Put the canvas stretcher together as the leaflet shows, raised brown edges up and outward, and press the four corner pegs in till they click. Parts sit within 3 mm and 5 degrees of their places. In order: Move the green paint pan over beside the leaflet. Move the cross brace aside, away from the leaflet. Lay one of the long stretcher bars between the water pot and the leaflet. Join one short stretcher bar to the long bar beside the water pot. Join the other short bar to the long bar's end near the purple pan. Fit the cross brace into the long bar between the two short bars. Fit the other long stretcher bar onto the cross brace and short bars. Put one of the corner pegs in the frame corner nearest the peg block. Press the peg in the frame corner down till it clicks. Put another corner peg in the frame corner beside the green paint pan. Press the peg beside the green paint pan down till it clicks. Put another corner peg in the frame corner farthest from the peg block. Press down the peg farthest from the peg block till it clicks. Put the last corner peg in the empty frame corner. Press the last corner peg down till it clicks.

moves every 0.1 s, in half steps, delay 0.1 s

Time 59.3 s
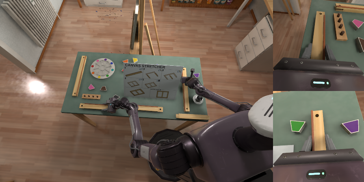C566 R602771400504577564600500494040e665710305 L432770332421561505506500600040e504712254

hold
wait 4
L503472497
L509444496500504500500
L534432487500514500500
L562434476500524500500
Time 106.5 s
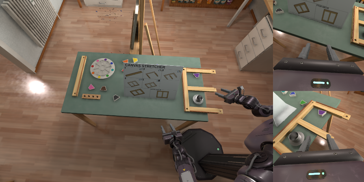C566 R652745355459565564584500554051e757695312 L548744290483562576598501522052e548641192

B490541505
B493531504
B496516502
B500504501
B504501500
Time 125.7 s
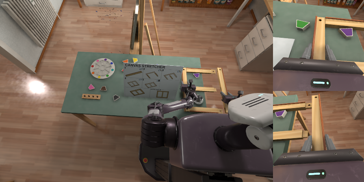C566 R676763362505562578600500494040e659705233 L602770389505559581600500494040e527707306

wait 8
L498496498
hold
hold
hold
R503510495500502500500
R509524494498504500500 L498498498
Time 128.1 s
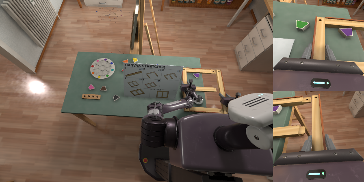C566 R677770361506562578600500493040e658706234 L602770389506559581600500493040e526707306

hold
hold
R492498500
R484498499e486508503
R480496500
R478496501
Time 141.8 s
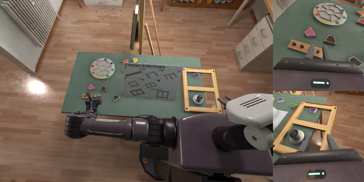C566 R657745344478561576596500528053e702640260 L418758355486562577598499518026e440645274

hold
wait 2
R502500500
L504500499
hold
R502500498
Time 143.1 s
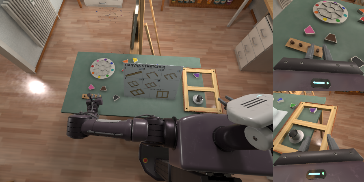C566 R657745344478561576596500528053e702640260 L419762355486562577598500518026e440649274

L502516500
hold
hold
L502498498500500500474
hold
hold
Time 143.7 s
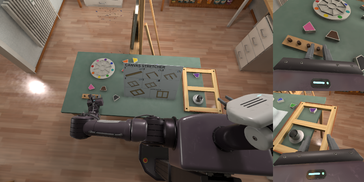C566 R657745344478561576596500528053e702640260 L418766355486562577598500518026e441654275

hold
hold
hold
hold
hold
L500486498
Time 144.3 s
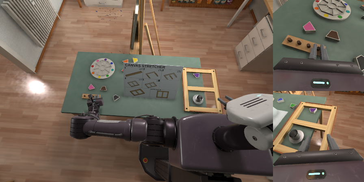C566 R657745344478561576596500528053e702640260 L418767355486562577598500518010e441654275

L502474498
L508458498
L522450497500504500500
L556458492500514500500
L592474488500522500500
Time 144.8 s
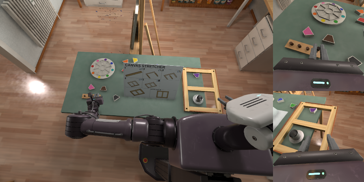C566 R657745344478561576596500528053e702640260 L422757355487562577599500516010e440645274

L610484487500524500500
L614490488500526500500
L616492485500528500500
L616492485502528500500
L616494485502528500500
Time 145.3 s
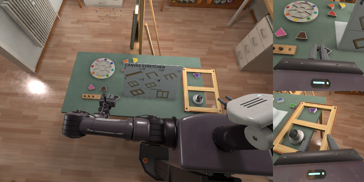C566 R657745344478561576596500528053e702640260 L452754351506563578600501492010e440639274

L616494485500526498500
L616494485500526498500
L616496485500528500500
L615496483500528500500
L613496482500526500500
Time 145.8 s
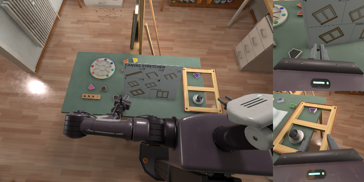C566 R657745344478561576596500528053e702640260 L484753348526563574594501467010e440642274

L613496484500526500500
L613496484500528500500
L615498483500528498500
L615498483500526498500
L613500482500526500500
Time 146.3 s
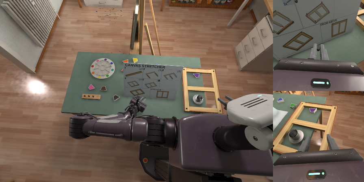C566 R657745344478561576596500528053e702640260 L516752343544562565583500444010e441651275

L612500480500526500500e513558514
L611500482500526500500
L611500482500528500500
L612502480500528500500
L612502480500526500500
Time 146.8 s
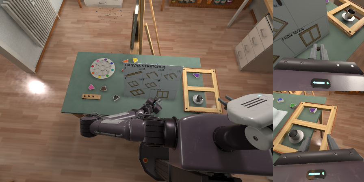C566 R658745344478561576596500528053e702640260 L547753339558562552566501425010e445668278

L610502480500526498500
L608502481500526498500
L610502480500526500500
L608504481498526500500
L603504482498526500500
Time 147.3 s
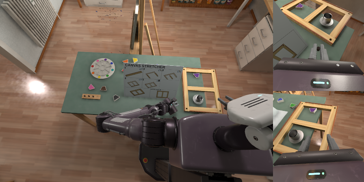C566 R658745344478561576596500528053e702640260 L579754334570562536545501411010e457688286

L594502482500524500500
L577502486500520500500
L557502488500514500500
L529500492
L507498494500502500500
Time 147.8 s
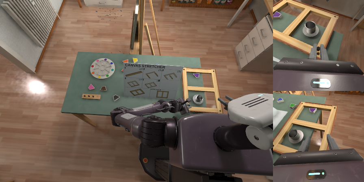C566 R658745344478561576596500528053e702640260 L601755330575563522528500404010e474699295

L498498498
hold
hold
hold
L496500499
hold
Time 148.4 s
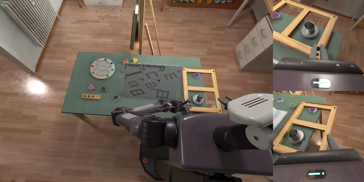C566 R658745344478561576596500528053e702640260 L601755330575563522528500404010e475700296

hold
hold
L491516496
L485532495
L487534495
L493530495
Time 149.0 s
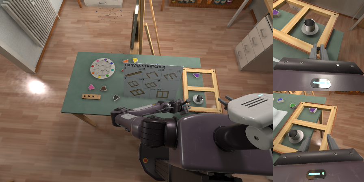C566 R658745344477561576596500528053e702640260 L599759330575563522528500404010e474700295

L497522497
L500516498
L500514498
L498514498
L498508498
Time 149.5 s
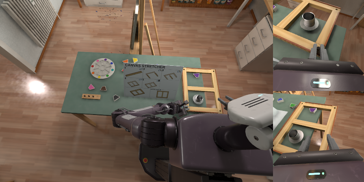C566 R658745344478561576596500528053e702640260 L599765329575563522528500404010e475701294

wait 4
L498498498500500500510
L498498498500500500506
hold
hold
hold
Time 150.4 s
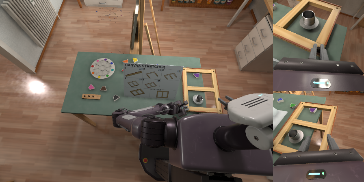C566 R658745344478561576596500528053e702640260 L599766329575563522528500404016e475701294

hold
L500494498
L500484498
L500482498502500500484
hold
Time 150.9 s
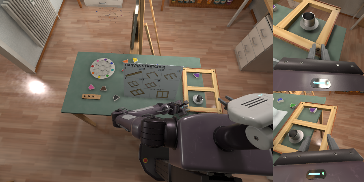C566 R658745344478561576596500528053e702640260 L599764329575563522528500404009e475701294

L498496498
hold
L498502498
L498512498
L495518497
L495520497
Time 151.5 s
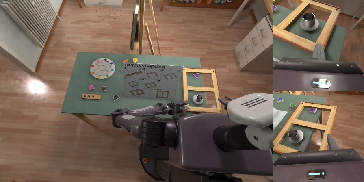C566 R658745344478561576596500528053e702640260 L599764329575562522528501404000e475701294

L493526495498500500500
L490534494
L487538495
hold
hold
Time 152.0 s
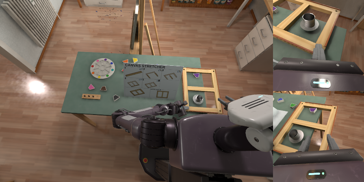C566 R658745343478561576596500528053e702640260 L599765330578559523528501404000e475701293

hold
hold
R479488498500492500474 L492514493
R458478497500484500500 L491488496496500511540
R442468496500478498500 L476462503497494507540
R427462493498472498500 L455438510500488502540
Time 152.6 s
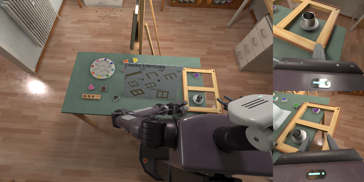C566 R653743343473561574594500534053e702639260 L598765330575562522528500404000e474701294

R418460489498468498500 L423450512500482500540
R416462489498466500500 L404468519500478500540
R416466491498466500500 L398476522500474500540
R419470493498468498500 L399478524500474500533
R423472492500470498500 L399480524500474500500
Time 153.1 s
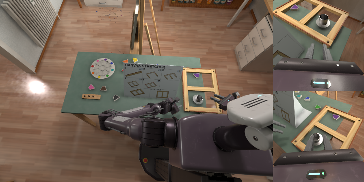C566 R632733342453563562580500560027e702636261 L578753334570562535545500411034e459689288

R429476493500470500500 L398482522502474500500
R443482494500476500500 L396482522502474498500
R460488494498484500500 L396484522500476498500
R478494494498492500500 L396486522500476500500
R493498497 L396488522502474500500
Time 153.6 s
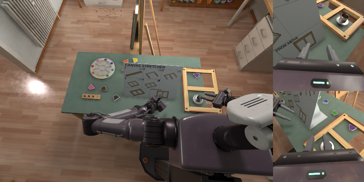C566 R615728341441564549564500577027e702645260 L549748341560562551565500424052e445669279

L396490522502474500500
L394492521500474500500
L394492523500474500500
L396492522500474502500
L400494519500474502500
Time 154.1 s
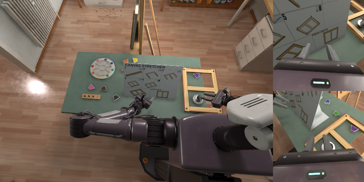C566 R614728341440564548563500578027e702646260 L520745348546562564582500442052e441650276

L408496518500476500500
L425498514502482500500
L447498509502486500500
L470498504
hold
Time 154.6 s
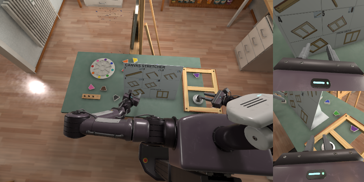C566 R614728341440564548563501578027e702646260 L497745353532561572591500459052e440641274

hold
hold
hold
hold
L503500497
hold
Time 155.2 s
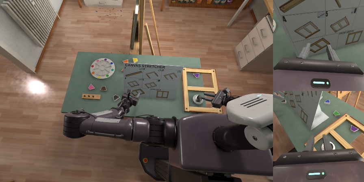C566 R614728341440564548563501578027e702646260 L496744353532561572592500460052e440640274

hold
hold
B500501502
B501503510
B503507521
B505511533
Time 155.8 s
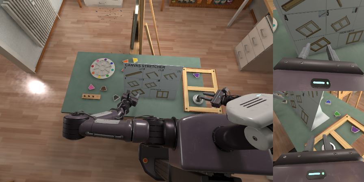C566 R612728342439564547561501579027e702646262 L494744352530561573592500462052e439641273

B506514543
B506517552
B507520559
B508523566
B508524571
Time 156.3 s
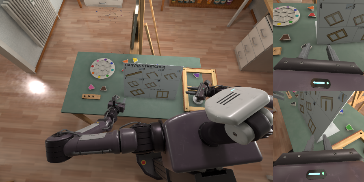C566 R584728352431564534545501589027e689646288 L466745339516561577598500480052e429641253

B508525575
B509525577
R501498496502500500500 B509526577
B509525575
L502498498 B508524572
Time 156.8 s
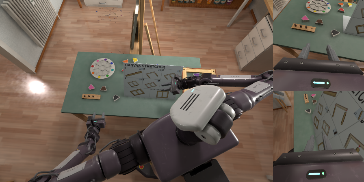C566 R538728356424564513517500598027e658646325 L430745310493561579600500509052e419641217

B508522567
B507521561
B506518553
B505515545
B505511535
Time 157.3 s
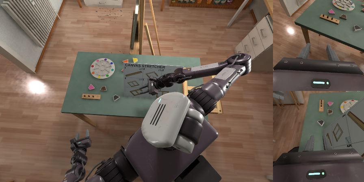C566 R502728349424564495494500600027e625646348 L407745279475561575595500532052e419641185

B503508525
R505500503 B502504513
hold
hold
hold
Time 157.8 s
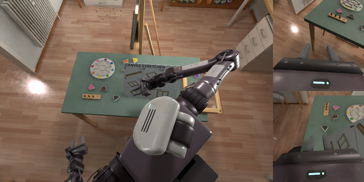C566 R493728346424564491487500599027e612646354 L403745270470561573592500538052e421641175

hold
hold
R475504499500504500500 L499500496
R449510503500510500500 L499500496
R428516505500514500500
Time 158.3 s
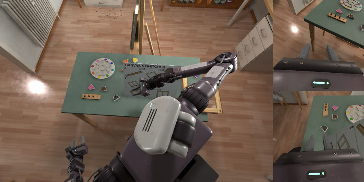C566 R490729346424564492490500599027e613650354 L403745270470561573592500538052e421641175

R414520508500516500500
R405522506500516500500
R403524505500518500500 L500500498
R403526505502518500500
R403528505502518500500
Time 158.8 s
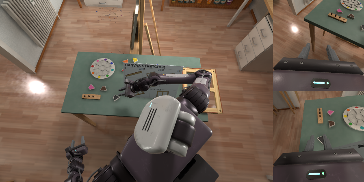C566 R464735349423564504505500600027e597685350 L403745270470561573592500538052e421641175

R403530505500518500500
R405532506500518502500
R408534508500518502500
R408536508500518500500
R408536508500518500500
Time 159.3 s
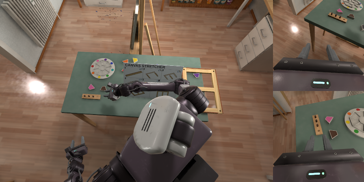C566 R437745350425564517522500598027e571703345 L403745270470561573592500538052e421641175

R410538509500518502500
R416538510500518502500
R422536509500516502500
R438528507500512502500
R459520507500510502500
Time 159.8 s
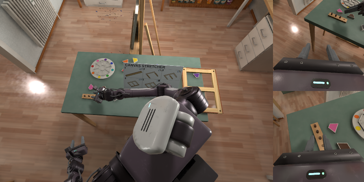C566 R412755352429564527536500593027e544706338 L403745270470561573592500538052e421641175

R481512506
hold
hold
hold
hold
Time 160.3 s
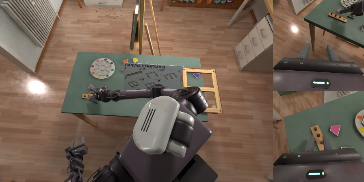C566 R408757353429564530539500592027e536705336 L403745270470561573592500538052e421641175

hold
R506510509
R509522514500500498500
R509528512
R501528506
R500526500
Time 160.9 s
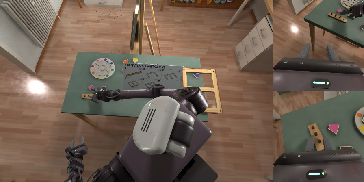C566 R409762355430565530539500592027e536705336 L403745270470561573592500538052e421641175

R500520500
R502510500
hold
hold
R504498501500502500474
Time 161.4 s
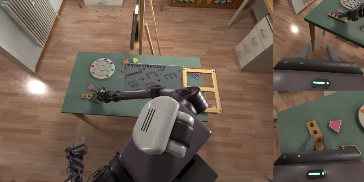C566 R408766355430565530539500592027e534705335 L403745270470561573592500538052e421641175

hold
hold
hold
hold
hold
hold
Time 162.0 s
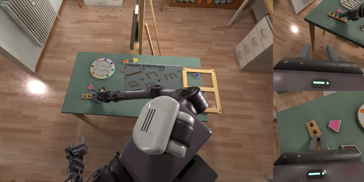C566 R408766355430565530540500592010e534705335 L403745270470561573592500538052e421641175

R502498500
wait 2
R502488500
R504474499e504502499
R507458503
R515444503500500502500
R535430513
R560426522501500504500
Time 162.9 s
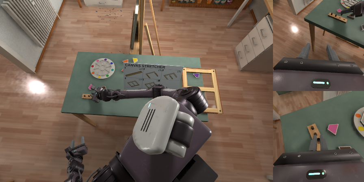C566 R410758355430564530540500592010e538705336 L403745270470561573592500538052e421641175

R575426527e577502526
R580428528503498503500e578500520
R580426528503498503500
R580426528501500504500
R580428530501500504500
